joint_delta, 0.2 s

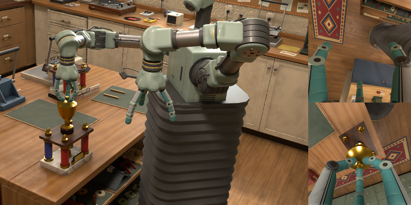R joints 88 21 -78 85 -137 126 123, 544 -83 314, 0 0 -100, 22 97 0, 19, tips 0 -17 146, 16 9 146, -15 8 146. L joints -2 130 12 122 -78 90 -84, 327 365 455, 0 0 -100, 0 -100 0, 142, tips 0 82 147, 71 -41 147, -71 -41 147. Torso joints 457. Base. Camera 664 1471 1019, -28 -87 -41, -96 27 9

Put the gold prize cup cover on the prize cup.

R500500500500500500500513t500495500i506503500m494504500 B500500500
